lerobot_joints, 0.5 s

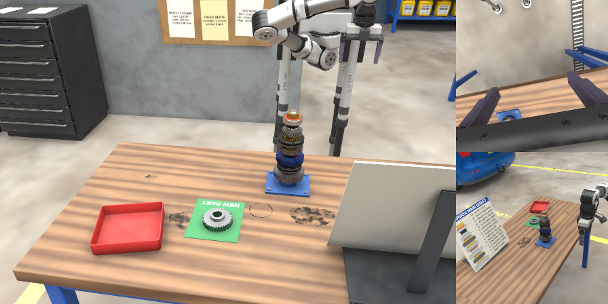R joints 52 115 -49 124 -45 105 -92, 493 108 313, 0 0 -100, 0 100 0, 110. Torso joints 528. Base. Camera 1845 -130 726, -84 -15 -52, -16 99 -2
{"j1.pos": 51.8, "j2.pos": 114.6, "j3.pos": -48.8, "j4.pos": 124.5, "j5.pos": -45.1, "j6.pos": 105.0, "j7.pos": -91.7, "grip.pos": 100, "t1.pos": 528.3, "forward.pos": 0.0, "left.pos": 0.0, "turn_left.pos": 0.0}

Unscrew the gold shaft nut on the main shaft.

{"j1.pos": 51.7, "j2.pos": 114.6, "j3.pos": -48.8, "j4.pos": 124.5, "j5.pos": -45.1, "j6.pos": 105.0, "j7.pos": -91.6, "grip.pos": 100, "t1.pos": 528.3, "forward.pos": 19.3, "left.pos": -72.9, "turn_left.pos": -0.1}
